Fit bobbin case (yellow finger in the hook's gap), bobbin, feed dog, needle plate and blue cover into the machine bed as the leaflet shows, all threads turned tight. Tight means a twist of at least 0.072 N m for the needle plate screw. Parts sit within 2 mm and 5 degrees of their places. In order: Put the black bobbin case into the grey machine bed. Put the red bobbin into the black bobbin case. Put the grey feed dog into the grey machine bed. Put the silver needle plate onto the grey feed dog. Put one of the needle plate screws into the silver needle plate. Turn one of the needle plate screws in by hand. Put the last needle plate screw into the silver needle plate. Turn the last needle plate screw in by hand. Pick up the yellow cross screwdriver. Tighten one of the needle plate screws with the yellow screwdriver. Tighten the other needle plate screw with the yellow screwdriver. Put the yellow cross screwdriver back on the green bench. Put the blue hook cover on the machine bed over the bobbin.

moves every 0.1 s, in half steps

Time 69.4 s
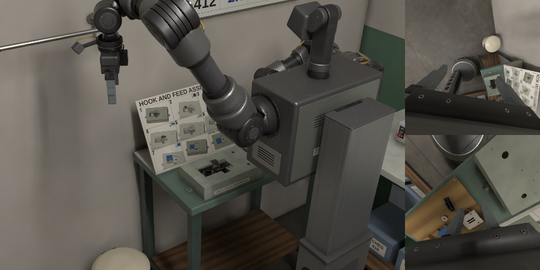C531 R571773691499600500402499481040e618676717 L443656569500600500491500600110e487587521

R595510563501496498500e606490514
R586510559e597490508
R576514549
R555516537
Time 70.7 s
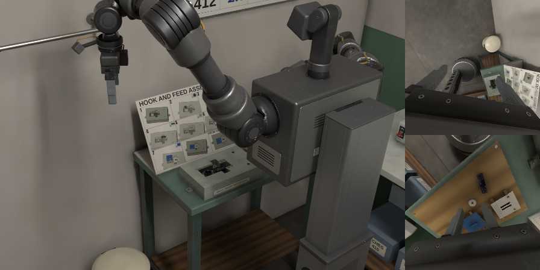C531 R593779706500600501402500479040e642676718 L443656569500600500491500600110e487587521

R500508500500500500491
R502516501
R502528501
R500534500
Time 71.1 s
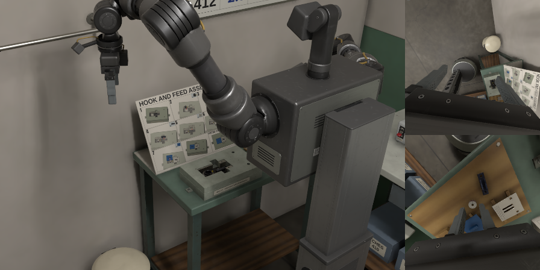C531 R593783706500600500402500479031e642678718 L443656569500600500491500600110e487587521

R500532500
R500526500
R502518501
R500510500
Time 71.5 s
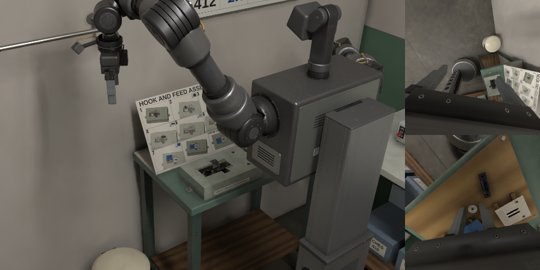C531 R593788706500600500402500479031e641682718 L443656569500600500491500600110e487587521

R500504500
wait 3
R500500500500500500497
hold
hold
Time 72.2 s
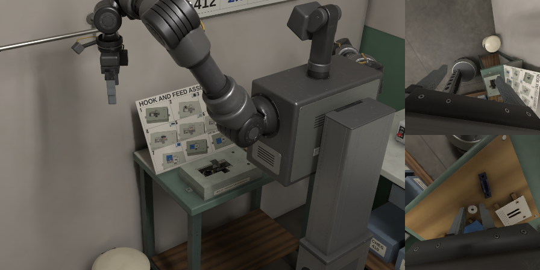C531 R593788706500600501402500479031e641683718 L443656569500600500491500600110e487587521

hold
R500500500500500500497
hold
R500500500500500500497
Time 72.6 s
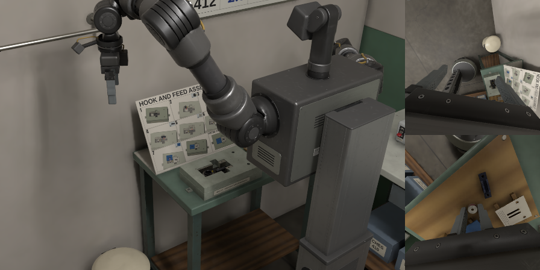C531 R593788706500600501402500479025e641683718 L443656569500600500491500600110e487587521

hold
R500498500500500500497
hold
R500500500500500500497
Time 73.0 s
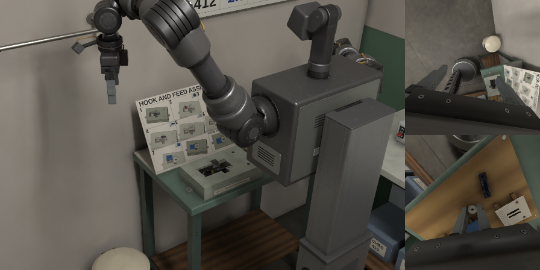C531 R593788706500600500402500479020e641683718 L443656569500600500491500600110e487587521

hold
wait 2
R500492500
R500484500
R498470499
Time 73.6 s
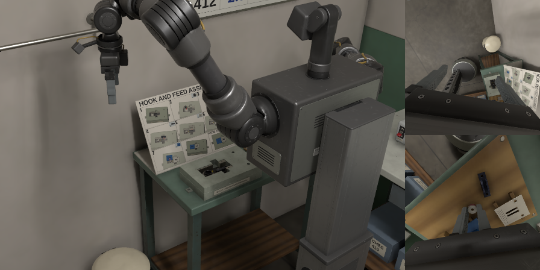C531 R593786706500600501402500479020e641682718 L443656569500600500491500600110e487587521

R495460494
R480454486500498500500e482470504
R463456476500496500500e462470505
R440464460498494499500e436478503
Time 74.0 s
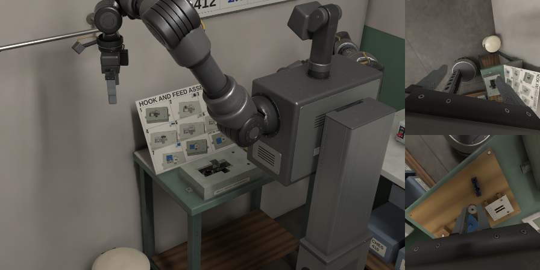C531 R588777702500600501403500477020e638676719 L443656569500600500491500600110e487587521

R424474448498494499500e411490498
R411482442500494500500
R407484438500494500500
R405486434500494500500
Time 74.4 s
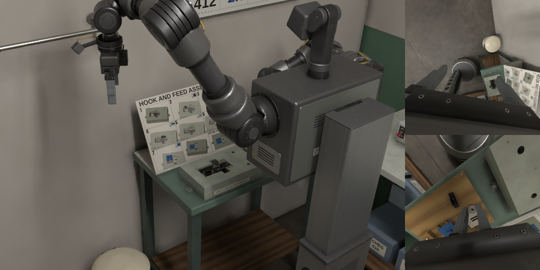C531 R570773690500600500404500473020e619675717 L443656569500600500491500600110e487587521

R406486435500492500500
R405488434500492500500
R405490437500494500500e394496459
R403492436500494500500e394494452
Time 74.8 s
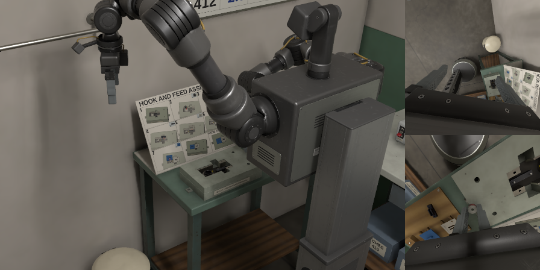C531 R551771677500600500405500469020e597675710 L443656569500600500491500600110e487587521

R403492436500492500500
R404492434499492502500
R403492436499492502500
R403494436500494500500
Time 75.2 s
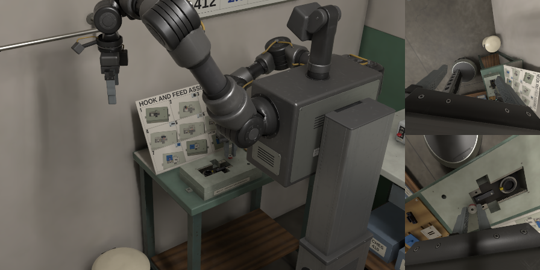C531 R533770666500600500407500464020e578675698 L443656569500600500491500600110e487587521

R406494435500494500500
R416496442502494501500
R431500453500494503500
R453508469
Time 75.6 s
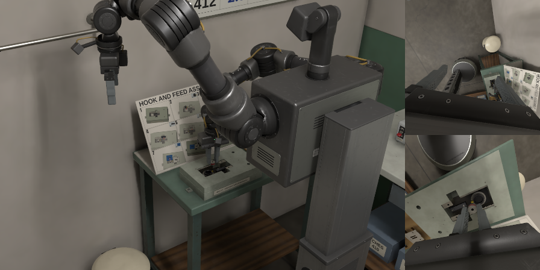C531 R515770653500600500408500460020e563676684 L443656569500600500491500600110e487587521

R471512482
R486514492500498500500
R497514498
R500512500
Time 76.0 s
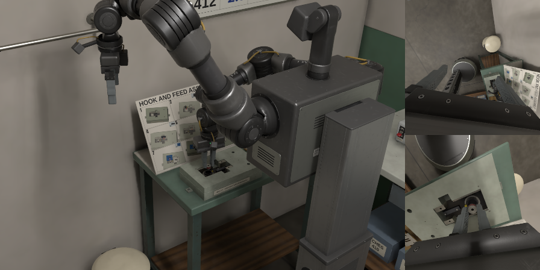C531 R512772651500600500409500459020e560678679 L443656569500600500491500600110e487587521

R500508500
hold
hold
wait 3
R502502501
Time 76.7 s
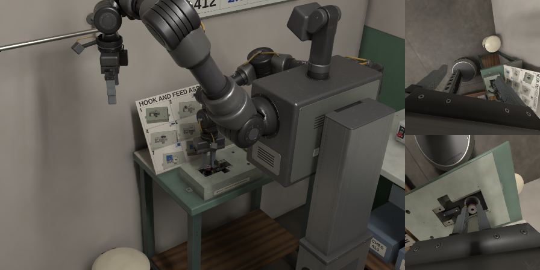C531 R512773651500600500409500459020e560679679 L443656569500600500491500600110e487587521

R502508501
R503514500
R501516498
R500514500
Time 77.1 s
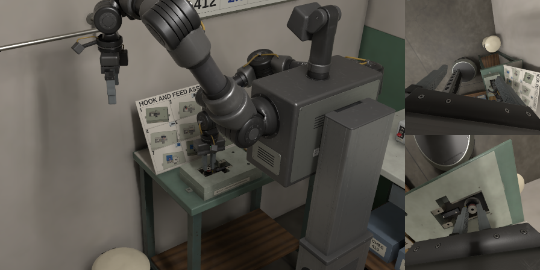C531 R512776651500600500409500459020e560680679 L443656569500600500491500600110e487587521

R500512500
R501508498
R501506498
R500506500
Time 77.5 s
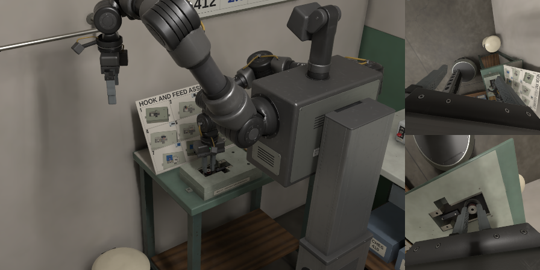C531 R512778651500600500409500459020e560682678 L443656569500600500491500600110e487587521

R502508501
hold
R500504500
hold
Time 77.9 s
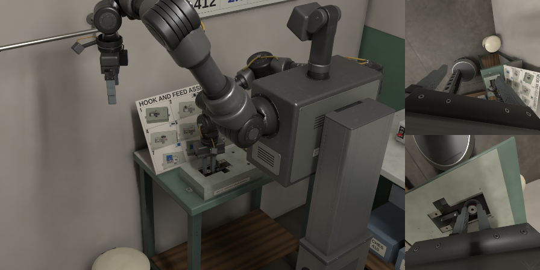C531 R512779651500600500409500459020e560683678 L443656569500600500491500600110e487587521

R500500500
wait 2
R500500500500502500506
hold
R500500500500500500500
hold
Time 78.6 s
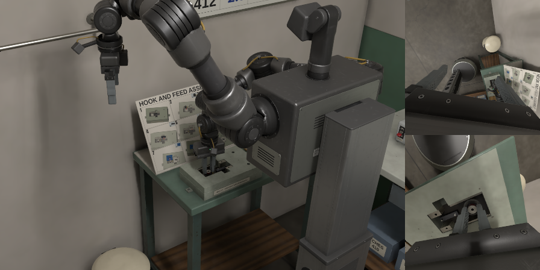C531 R512779651500600500408500460020e560683678 L443656569500600500491500600110e487587521

hold
hold
hold
hold
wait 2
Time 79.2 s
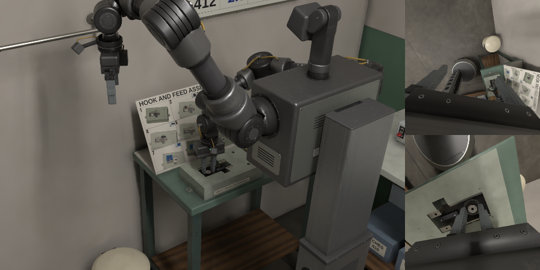C531 R512779651500600500409500459026e560683678 L443656569500600500491500600110e487587521

R500492500
R502484501
R503470502e498472506
R508460503500500500514
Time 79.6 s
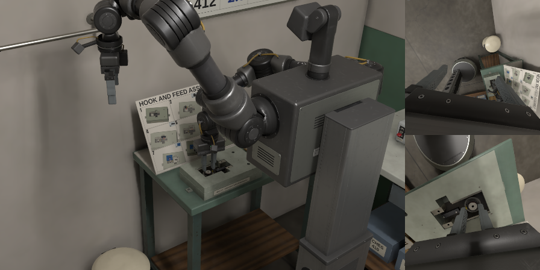C531 R513774652500600500409500459026e560680679 L443656569500600500491500600110e487587521

R522458511
R539466521500502500500
R563480535
R583494545500504500500
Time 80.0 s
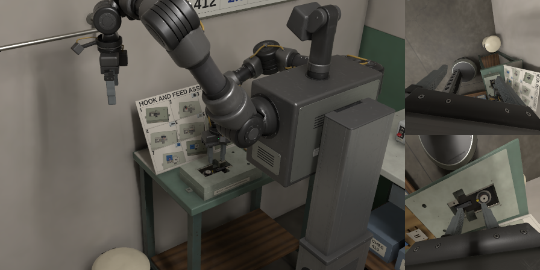C531 R522769657500600500408500460040e565675687 L443656569500600500491500600110e487587521

R594504550
R599508551498504499500
R600510552498504499500
R600510552500504500500
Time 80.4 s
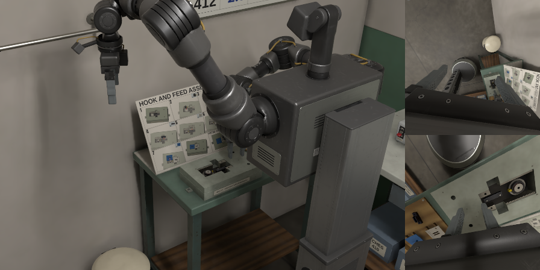C531 R542770667499600500407499463040e582676701 L443656569500600500491500600110e487587521

R600510552501504498500e589500554
R600510552501504498500e593498549
R599510554498504499500e598494545
R599510554498504499500e604498540
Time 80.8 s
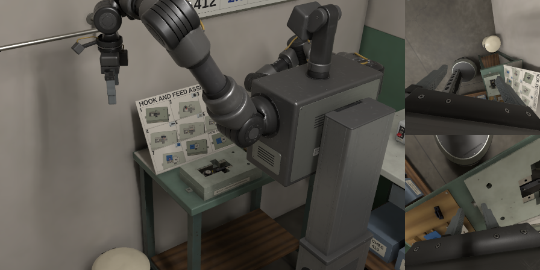C531 R562772678500600500406500466040e601676712 L443656569500600500491500600110e487587521

R599508554500504500500
R599510551500504500500
R589512547
R575514539500502500500
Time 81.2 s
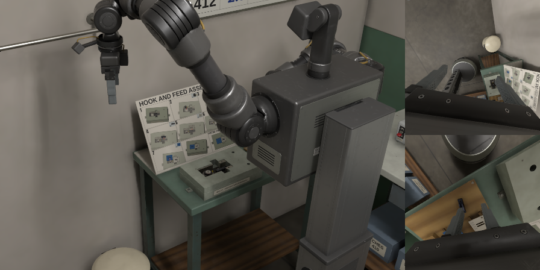C531 R579774687499600500405499468040e623676718 L443656569500600500491500600110e486587521

R553516528501502498500
R534518517
R514514508
R505510503
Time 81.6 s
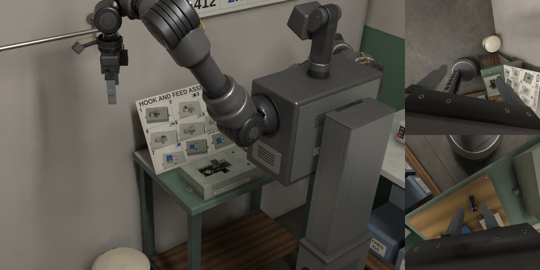C531 R587777691500600500405500468040e632678718 L443656569500600500491500600110e486587521

hold
R500502500
hold
hold
R500508500500500500484
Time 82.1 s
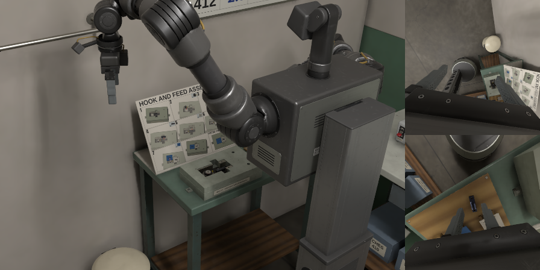C531 R587778691500600500405500468040e632678718 L443656569500600500491500600110e486587521

R500516500
R500528500
R500536503
R500534503e497518498
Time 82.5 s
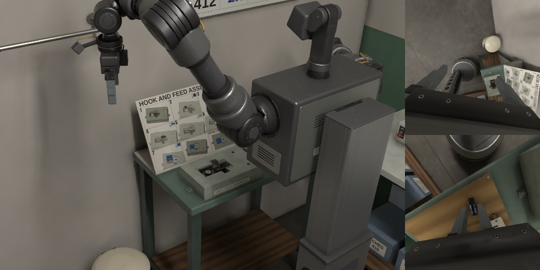C531 R587784692500600500405500468024e632682718 L443656569500600500491500600110e486587521

R500526500
R500516500
R500510500
R500506500
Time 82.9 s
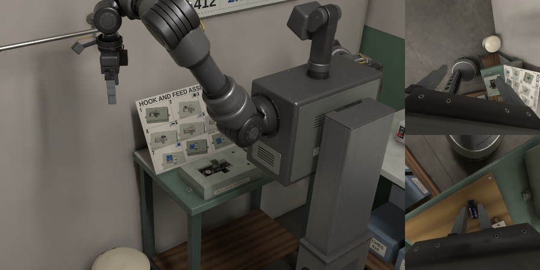C531 R587787692500600500405500468024e631684717 L443656569500600500491500600110e487587521

hold
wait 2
R500500500500500500497
hold
hold
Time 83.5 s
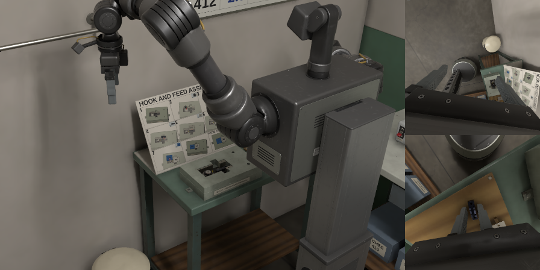C531 R587788692500600500405500468021e631685717 L443656569500600500491500600110e487587521

R501500498500500500497
hold
R500498500500500500497
hold
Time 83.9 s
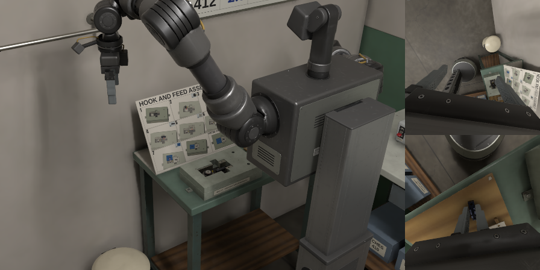C531 R587788692500600500405500468015e631685717 L443656569500600500491500600110e487587521

R500500500500500500497
hold
R500500500500500500497
hold
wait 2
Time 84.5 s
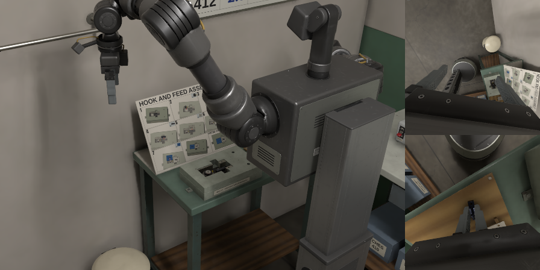C531 R587788692500600500405500468011e631685717 L443656569500600500491500600110e487587521

hold
R500492500
R500484500
R498472499500502500500
R493460495500504500500
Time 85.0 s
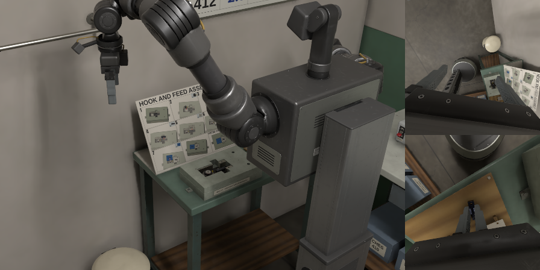C531 R587785692500600500405500469011e632683718 L443656569500600500491500600110e487587521

R480452490500512500500
R465454480500522500500
R442460471500534500500
R423468460500544500500e414486490
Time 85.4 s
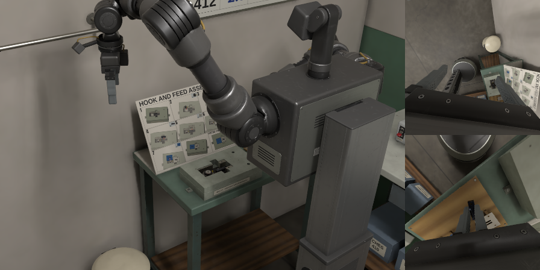C531 R580776688500600500401500483011e625678718 L443656569500600500491500600110e487587521

R409474455500552500500e395486482
R404480451498556499500
R403484450498556499500
R403486450500556500500e395486462
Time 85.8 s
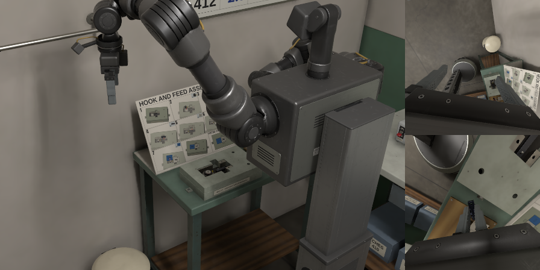C531 R561771679500600500402500521011e604677713 L443656569500600500491500600110e486587521

R401490449500558500500e397484456
R401490449502558501500e401490449
R401492449500558500500e409500445
R401492449499558502500e413490440
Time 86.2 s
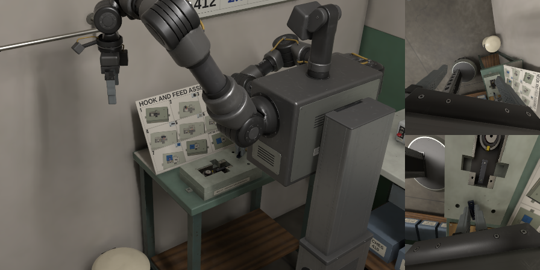C531 R544769669500600500416500554011e583675702 L443656569500600500491500600110e487587521

R412494454499552502500e423488443 Le500500500
R428498463502542501500
R451506475502528501500
R469510485500518500500
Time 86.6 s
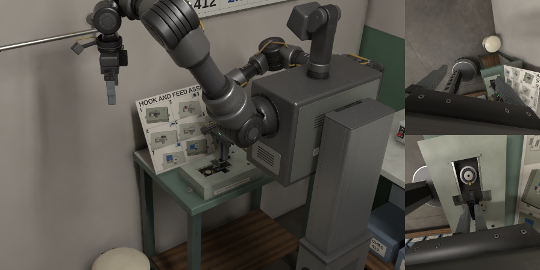C531 R526769660500600500440500580011e570674692 L443656569500600500491500600110e487587521

R487516493
R497514498499504502500
R500510500
R500506500
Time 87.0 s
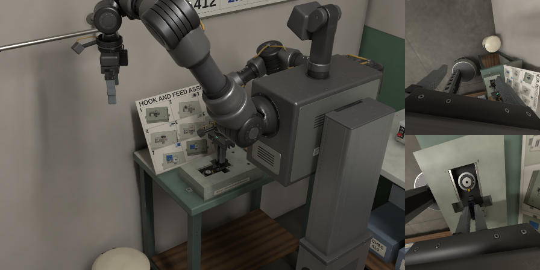C531 R524772659500600500443500582011e569677690 L443656569500600500491500600110e487587521

hold
hold
hold
R502500501
hold
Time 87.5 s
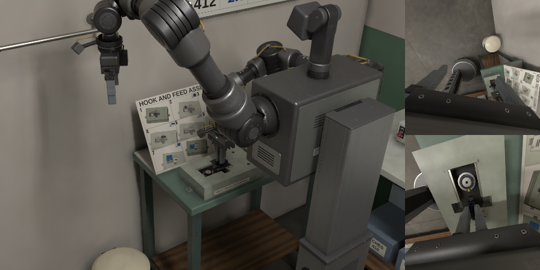C531 R524772659500600500443500582011e569677691 L443656569500600500491500600110e487587521

hold
hold
R500504500
R503508500
R503514500
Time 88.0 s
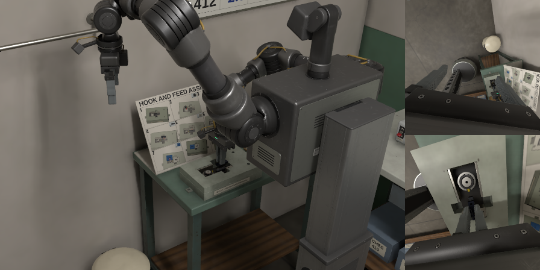C531 R524773659500600500443500582011e569678690 L443656569500600500491500600110e487587521

R502518501
R502518501
R502514501
R500510500
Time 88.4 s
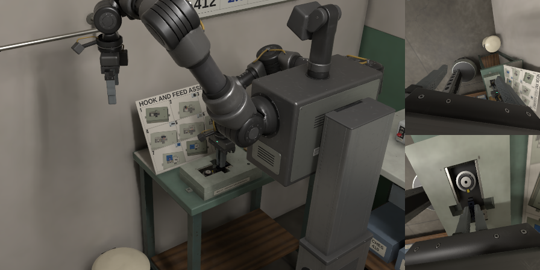C531 R524777660500600500443500582011e569680690 L443656569500600500491500600110e487587521

R500508500
R501508498
R500506500
R500504500
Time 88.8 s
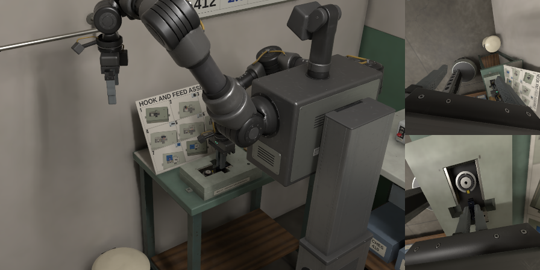C531 R524778660500600500443500582011e569681690 L443656569500600500491500600110e487587521

R502504501
hold
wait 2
R500502500500502500508
hold
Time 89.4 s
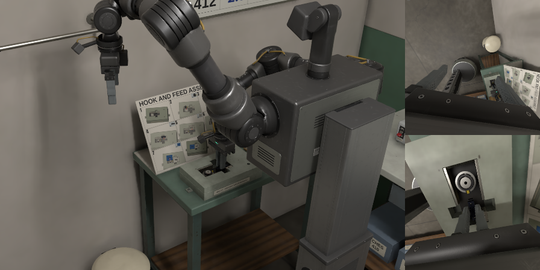C531 R524778660500600500444500583019e569682690 L443656569500600500491500600110e487587521

hold
hold
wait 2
R502494501
R502484501
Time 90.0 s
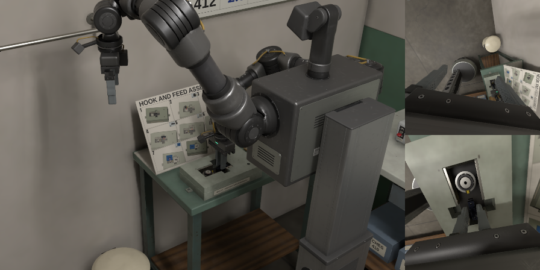C531 R524778660500600500444500583019e569682690 L443656569500600500491500600110e487587521

R502470501
R505462503500500500540
R516460516500500500540
R528466530500500500540
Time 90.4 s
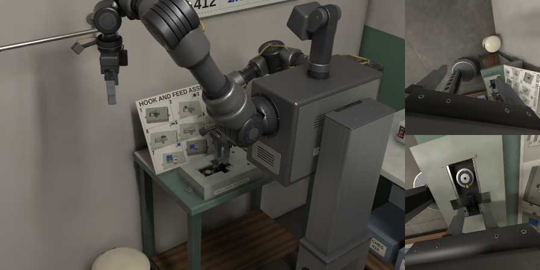C531 R526770662500600500444500583045e571677692 L443656569500600500491500600110e487587521

R545480547500500500540e544478541
R559494562500500500532e558484549
R568504573e572492554
R573510577e578496553
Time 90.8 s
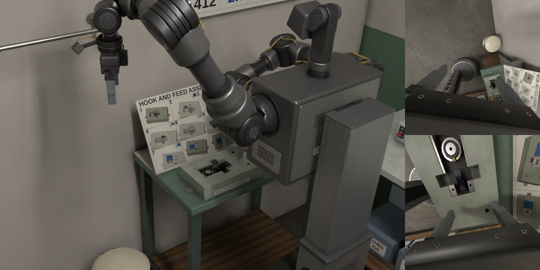C531 R537769672499600500444499583084e582674702 L443656569500600500491500600110e486586521

R575512578
R575512578
R573510577
R575512578
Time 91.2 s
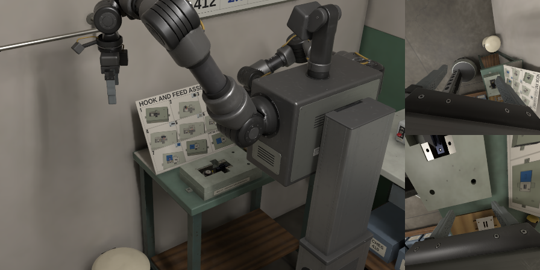C531 R553772690499600500444500583084e600673712 L443656569500600500491500600110e487587521

R575512578501498498500
R573512577e577492523
R566512569
R554514556
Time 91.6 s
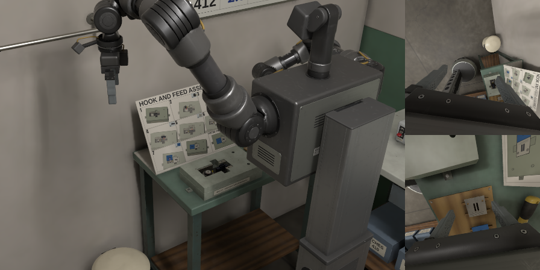C531 R567774705500600500443500582084e616673717 L443656569500600500491500600110e486587521

R538518540
R521518525
R511514513
R502510504
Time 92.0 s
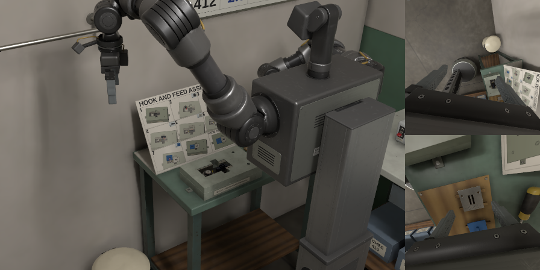C531 R572778710500600500443500582084e622674718 L443656569500600500491500600110e486587521

hold
hold
hold
R501508498500500500486
R501518498
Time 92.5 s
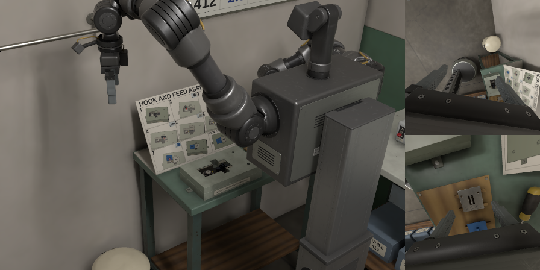C531 R572779710500600501443500582084e622675717 L443656569500600500491500600110e486587521

R501530498
R500536500
R500534500
R500528500
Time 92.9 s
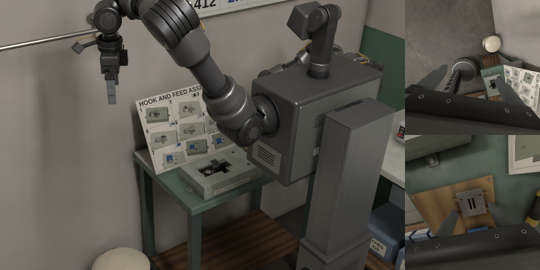C531 R572785710500600500443500582070e620680717 L443656569500600500491500600110e486587521

R500518500
R500512500
hold
hold
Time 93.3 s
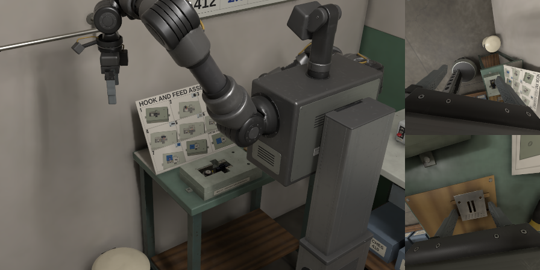C531 R572788710500600500443500582070e620682716 L443656569500600500491500600110e486587521

hold
R500500500500500500496
hold
hold
R501500498500500500496
